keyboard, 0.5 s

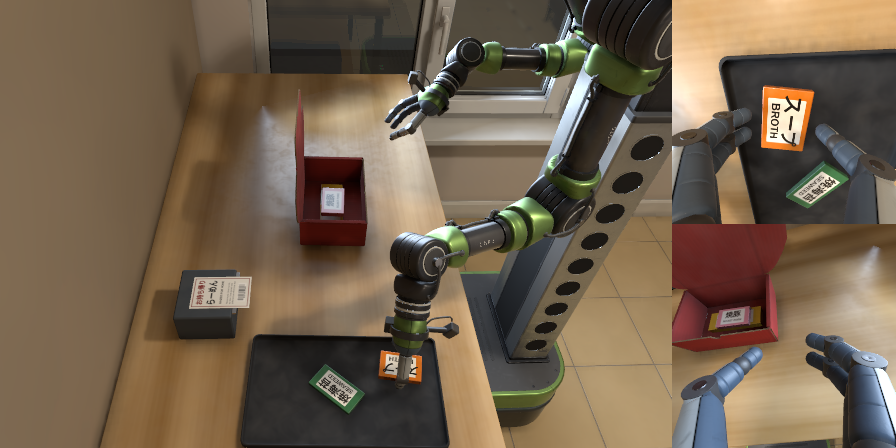R 171 779 1096, -71 70 -6, 1 9 100, 47, tips 0 -33 145, 12 32 146, -12 32 147. L 152 894 515, 1 100 2, -13 3 -99, 70, tips 0 44 145, 12 -43 147, -12 -43 147. Base. Camera 928, 2 72 70, 100 -3 0

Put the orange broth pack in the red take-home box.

L> f7 w1
